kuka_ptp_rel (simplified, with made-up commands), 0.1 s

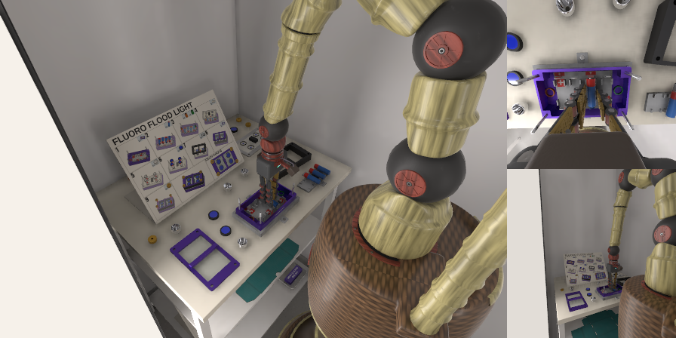R joints 24 9 48 110 0 13 -5, 380 -153 44, 0 0 -100, -32 -95 0, 22. Torso joints 336. Base. Camera 166 514 775, 29 -70 -66, -93 -38 0

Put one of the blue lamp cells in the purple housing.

PTP_REL {A1 0.34, A2 -1.15, A3 -0.69, A4 0.80, A5 0.05, A6 1.03, A7 -0.39}
